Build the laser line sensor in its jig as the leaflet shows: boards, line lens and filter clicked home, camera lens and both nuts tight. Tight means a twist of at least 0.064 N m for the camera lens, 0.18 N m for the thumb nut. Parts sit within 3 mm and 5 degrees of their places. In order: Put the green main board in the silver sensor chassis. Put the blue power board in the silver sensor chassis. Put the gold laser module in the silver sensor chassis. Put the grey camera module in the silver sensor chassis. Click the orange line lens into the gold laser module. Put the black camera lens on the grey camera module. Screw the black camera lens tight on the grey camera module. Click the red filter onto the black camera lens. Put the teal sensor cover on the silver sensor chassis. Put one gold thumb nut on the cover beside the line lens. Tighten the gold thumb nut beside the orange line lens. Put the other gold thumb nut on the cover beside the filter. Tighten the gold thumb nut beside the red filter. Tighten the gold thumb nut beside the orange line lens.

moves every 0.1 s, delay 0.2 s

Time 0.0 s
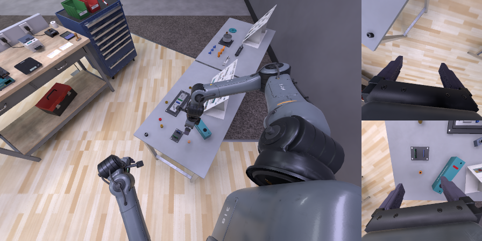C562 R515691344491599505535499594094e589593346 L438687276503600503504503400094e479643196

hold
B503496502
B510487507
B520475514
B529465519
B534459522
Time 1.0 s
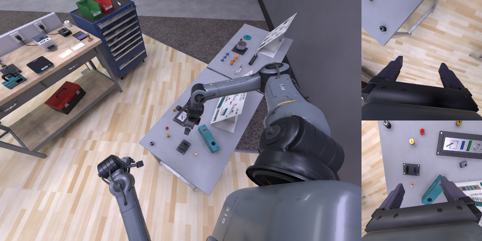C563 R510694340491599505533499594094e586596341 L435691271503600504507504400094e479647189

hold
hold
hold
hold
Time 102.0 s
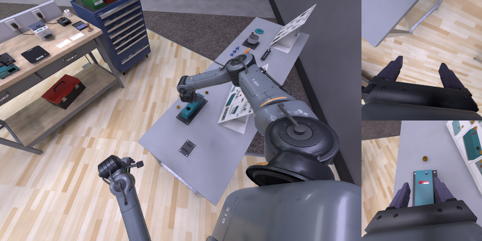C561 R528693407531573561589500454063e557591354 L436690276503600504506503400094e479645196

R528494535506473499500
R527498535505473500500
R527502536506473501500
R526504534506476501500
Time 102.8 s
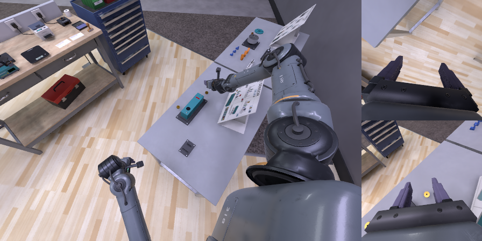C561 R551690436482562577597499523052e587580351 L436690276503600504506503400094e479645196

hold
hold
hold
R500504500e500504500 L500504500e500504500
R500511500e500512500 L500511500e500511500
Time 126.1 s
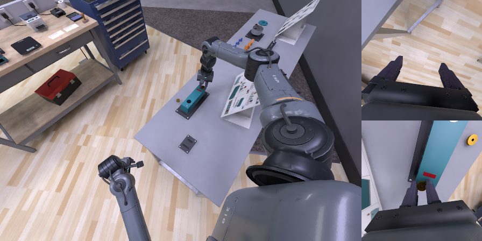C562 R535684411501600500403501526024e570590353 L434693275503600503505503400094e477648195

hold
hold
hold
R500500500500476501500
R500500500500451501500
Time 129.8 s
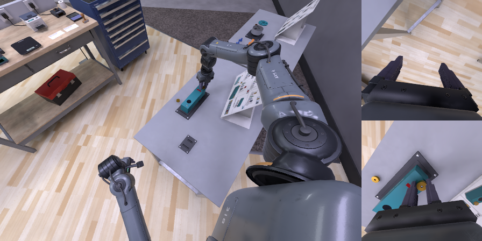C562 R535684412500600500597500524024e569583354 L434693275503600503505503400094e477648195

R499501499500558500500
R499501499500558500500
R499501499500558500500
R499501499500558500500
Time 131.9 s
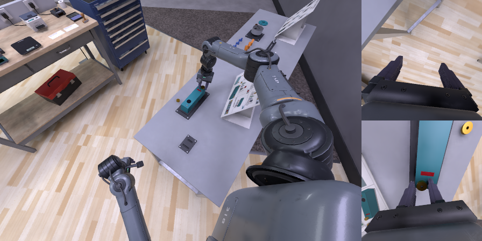C562 R535684411500600500406500535033e570590353 L434693275503600503505503400094e477648195

R500500500500451500500
R500500500500443500500
R500500500500442500500
R500500500500442500500
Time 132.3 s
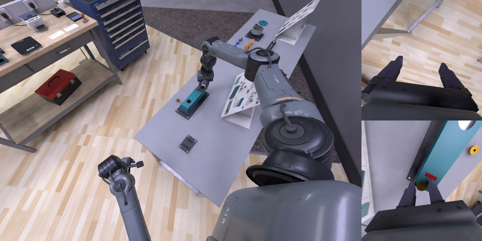C562 R535684411500600500401500488033e570589353 L434693275503600503505503400094e477648196

R501500500500442500500e500493501
R500500500500442500500
R500500500500442500500
R500500500500443500500
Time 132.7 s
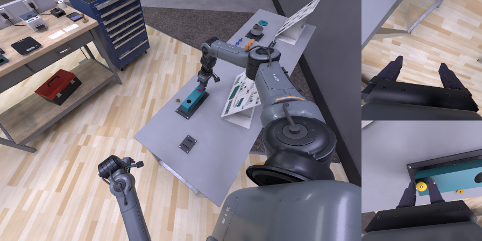C562 R535685411500600500447500415033e570588353 L434693275503600503505503400094e477648196

R500500500500443500500
R500500500500442500500
R499500500500442501500
R500500500500442500500
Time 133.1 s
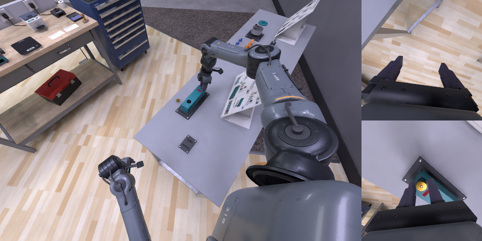C562 R535685411500600500532500405033e570586354 L434693275503600503505503400094e477648196

R500500500500442500500
R500500500500442500500
R500500500500442500500e498492501
R500500500500442500500
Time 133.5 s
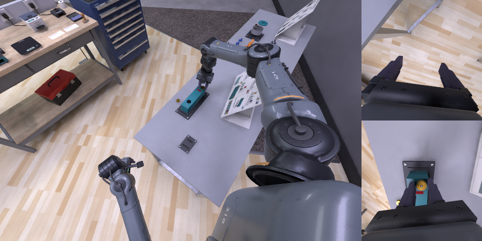C562 R535685411500600500594500466033e569585354 L434693275503600503505503400094e477648196

R500499501500443500500
R501500500500443500500
R500500500500442500500
R500500500500442500500
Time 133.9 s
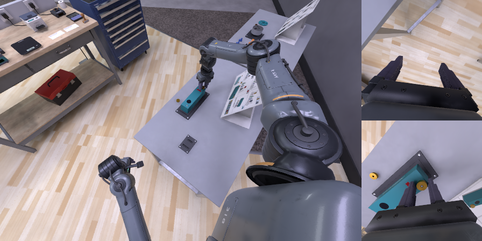C562 R535685411500600500586500551033e568582354 L434693275503600503505503400094e477648195

R500500500500442500500
R500500500500442500500
R500500500499450500482
R500500500499492500500
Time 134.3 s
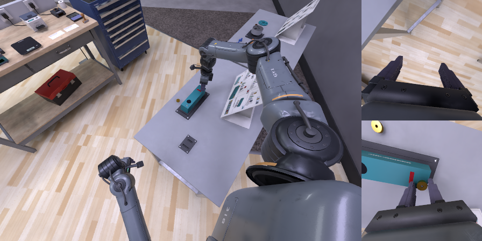C562 R535685411501600500514500599033e568581355 L434693275503600503505503400094e477648195

R500500500500536500500
R501500500501554500500
R501500499500558500500
R500501499500558500500
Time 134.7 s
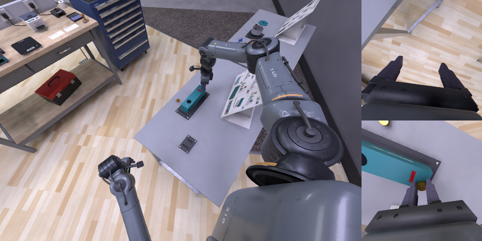C562 R535685411500600500521500598024e568581355 L434693275503600503505503400094e477648195

R500501499500558500500
R500501499500558500500e501501500
R500501499500558500500
R500501499500558500500
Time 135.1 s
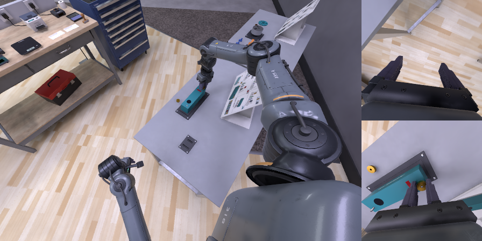C562 R535685412500600500589500545024e569583354 L434693275503600503505503400094e477648195

R500501499500558500500
R499501499499558500500
R499501499499557500500
R499501499500558500500
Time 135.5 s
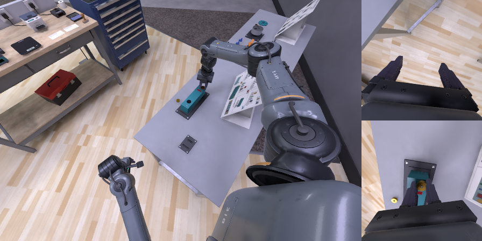C562 R536685412500600500591500459024e570584354 L434693275503600503505503400094e477648195

R499501499500558500500
R499501499500558500500
R499501499500558500500
R499501499500558500500e500501500
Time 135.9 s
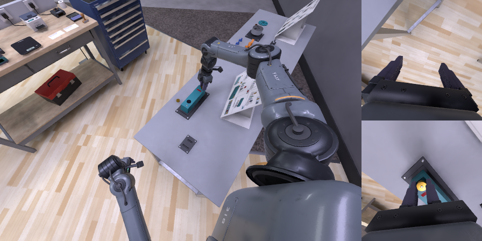C562 R536685412500600500525500403024e570586354 L434693275503600503505503400094e477648195

R499501500500557500500
R499501500500557500500
R499501500500558500500
R499501500500558500500
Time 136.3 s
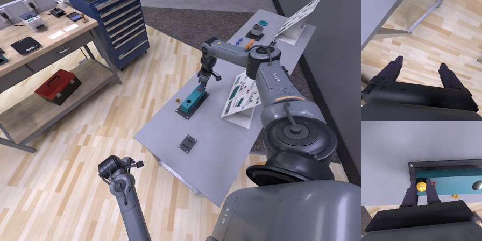C562 R536684411500600500441501419024e570587353 L434693275503600503505503400094e477648195

R499501500500558500510
R500501500500558500500
R500501500500554500500
R500501500500533500500
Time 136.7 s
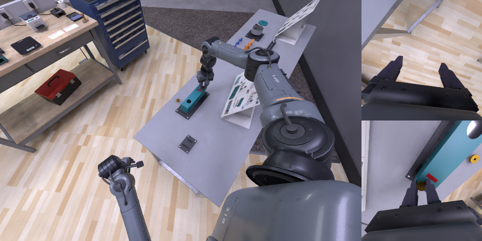C562 R535685411500600500400500495024e570589353 L434693275503600503505503400094e477648196

R500500500500511500500
hold
hold
hold
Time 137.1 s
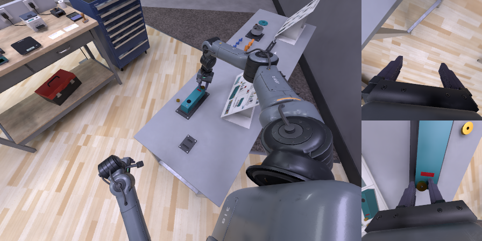C562 R535685411500600500406500535034e570591353 L434693275503600503505503400094e477648196

hold
R500500500500475500500
R500500500500451500500
R500499500500443500500e501493501
R500499501500442500500
R499500500500442501500
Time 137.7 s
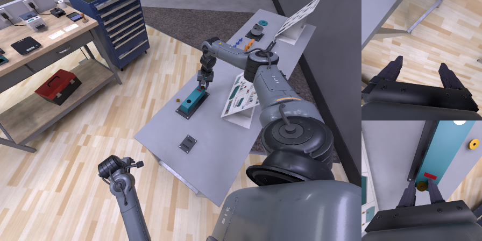C562 R535685411501600500400501499034e570590353 L434693275503600503505503400094e477648196

R500500500500442501500
R500500500500442500500
R500500500500442500500
R499500500500442500500
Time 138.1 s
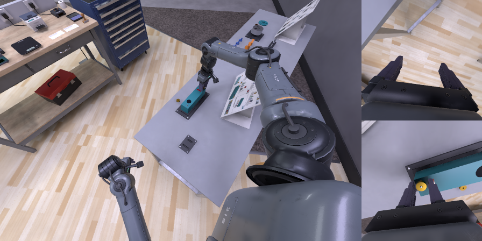C562 R535685411500600500438500421034e570588353 L434693275503600503505503400094e477648196

R501500500500442500500
R500500500500442500500e499493501
R500500500500442500500
R500499500500442500500
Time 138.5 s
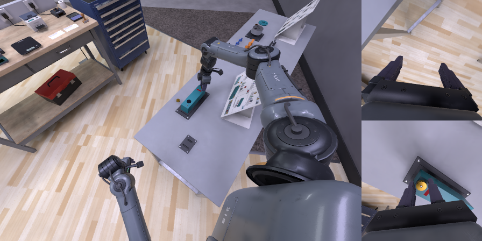C562 R535685411500600500522500403034e570587354 L434693275503600503505503400094e477648196

R500500500500443501500
R500500500500442501500
R500500500500442500500
R500500501500442500500
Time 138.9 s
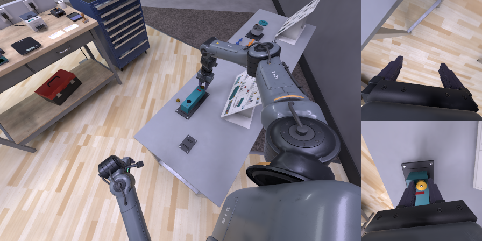C562 R535685411499600500590500456034e569584354 L434693275503600503505503400094e477648196

R500500500500442500500
R500499500500442500500
R500500500500442500500
R500500500500442501500e499494502
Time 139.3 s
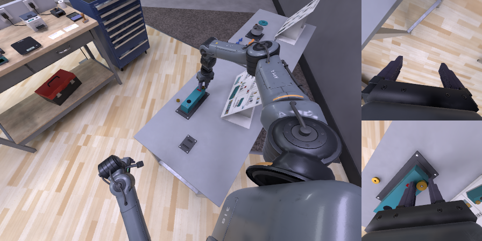C562 R535685411500600499591500542034e568583354 L434693275503600503505503400094e477648195

R500500500500442501500
R500500501500442500500
R500500500500450500482
R500500500500489500500
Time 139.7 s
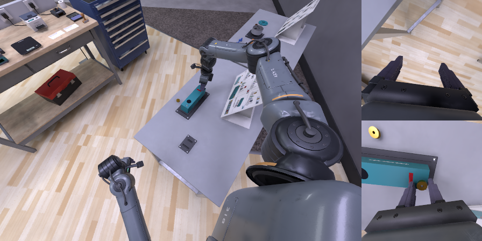C562 R535685411500600500524500597034e568581355 L434693275503600503505503400094e477648196

R501500500500527500500
R500500500500527500500
hold
hold
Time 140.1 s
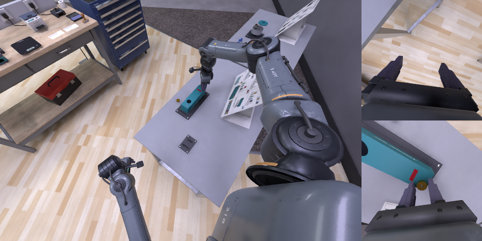C562 R535685411500600500503500600034e568581355 L434693275503600503505503400094e477648196

R500500500500500500500
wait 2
R500500500500525500500
R499500500500549500500
R499500500500557500500
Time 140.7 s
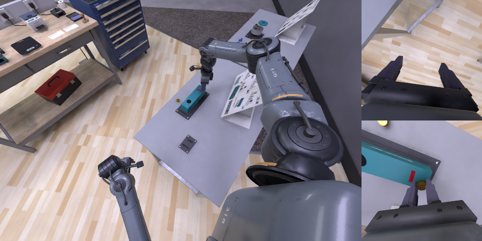C562 R536685412500600500512500599024e568581355 L434693275503600503505503400094e477648196

R499500500500558500500
R500500500500558500500e501501500
R500500500500558500500
R500500500500558500500
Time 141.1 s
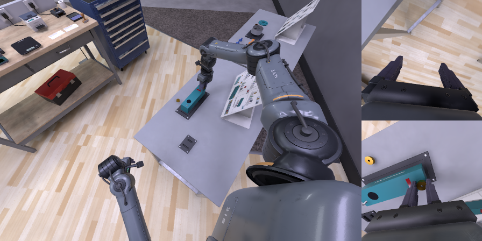C562 R535685412500600500581500559024e568583354 L434693275503600503505503400094e477648196

R500500500500558500500
R500500500500558500500
R500500500500557500500
R500500500500557500500
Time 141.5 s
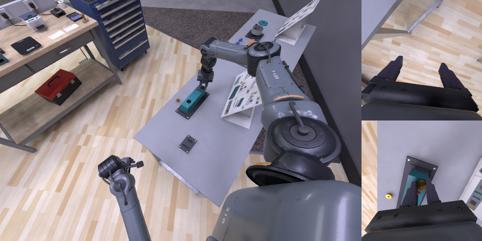C562 R535685411499600500597501474024e569584354 L434693275503600503505503400094e477648196

R500500500500558500500
R500500500500558500500
R500500500500556500500
R500500500500492500500
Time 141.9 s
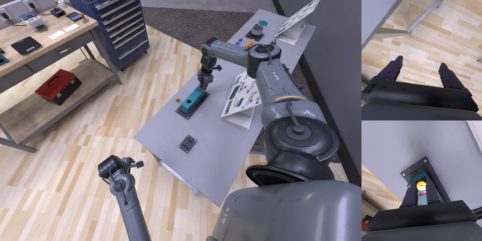C562 R535685411499600500542501409024e570586354 L434693275503600503505503400094e477648196

hold
R500500500500488500500
hold
hold
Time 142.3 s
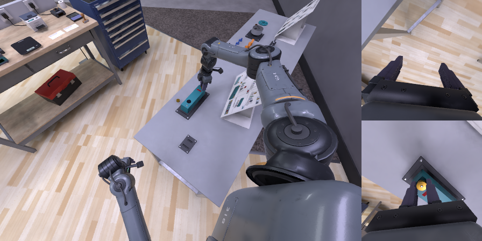C562 R535685412499600501527501404025e570586353 L434693275503600503505503400094e477648195

R500500500500525500500
R500500500500549500500
R500500500500557500500
R500500500500553500500
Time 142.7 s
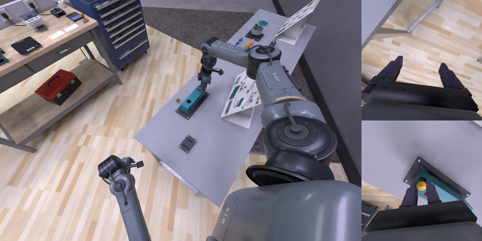C562 R535685412500600501502501400025e570587353 L434693275503600503505503400094e477648195

R500500500500533500500
R500500500500512500500
hold
hold
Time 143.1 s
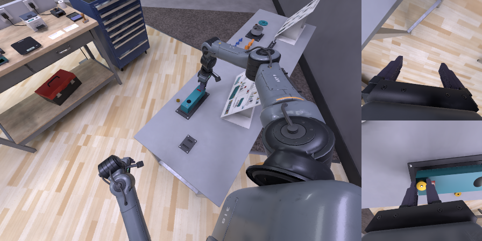C562 R535685412500600501444501417024e571588353 L434693275503600503505503400094e477648196

R500500500500516500500
R500500500500533500500
R500500500500539500500
R500500500500491500500
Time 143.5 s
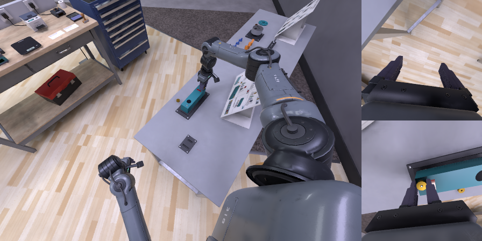C562 R535685412500600501430501428025e570589353 L434693275503600503505503400094e477648195

R500500500500474500500
hold
hold
hold
